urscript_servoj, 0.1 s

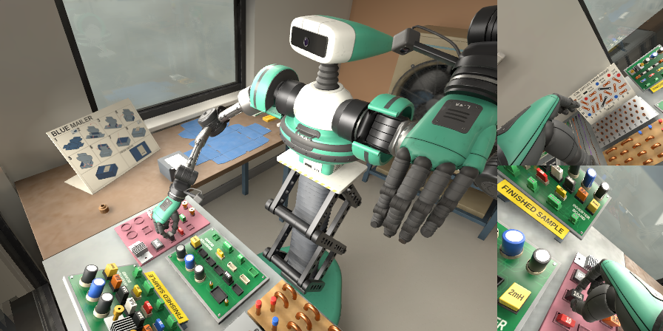R joints 35 51 -51 103 28 -61 51, 517 -223 29, 0 0 -100, 100 -2 0, 3, tips 15 33 125, 16 59 126, 6 44 73, -10 40 65, -21 39 58. L joints 116 70 -61 92 85 -105 21, 439 388 539, 0 0 -100, -100 0 0, 96, tips 15 12 123, 21 -106 124, 4 -106 125, -13 -107 122, -28 -104 102. Torso joints 307. Base. Camera 775 449 783, -56 -60 -57, -73 69 0
servoj([0.6193, 0.8879, -0.8941, 1.8047, 0.4860, -1.0628, 0.8853]) # right
rq_move(247) # right
set_thumb([0.015, 0.033, 0.125]) # right
set_index([0.016, 0.059, 0.126]) # right
set_middle([0.006, 0.044, 0.073]) # right
set_ring([-0.010, 0.040, 0.065]) # right
set_little([-0.021, 0.039, 0.058]) # right
servoj([2.0176, 1.2153, -1.0566, 1.6071, 1.4871, -1.8397, 0.3585]) # left
rq_move(0) # left
set_thumb([0.015, 0.012, 0.123]) # left
set_index([0.021, -0.106, 0.124]) # left
set_middle([0.004, -0.106, 0.125]) # left
set_ring([-0.013, -0.107, 0.122]) # left
set_little([-0.028, -0.104, 0.102]) # left
set_torso([0.307])
set_base([0.000, 0.000, 0.0000])

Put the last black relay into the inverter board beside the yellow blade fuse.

servoj([0.6319, 0.8961, -0.8837, 1.8366, 0.5018, -1.0975, 0.8850]) # right
rq_move(255) # right
set_thumb([0.016, 0.038, 0.123]) # right
set_index([0.017, 0.054, 0.124]) # right
set_middle([0.006, 0.044, 0.070]) # right
set_ring([-0.010, 0.040, 0.063]) # right
set_little([-0.021, 0.039, 0.056]) # right
servoj([2.0176, 1.2162, -1.0564, 1.6075, 1.4876, -1.8397, 0.3583]) # left
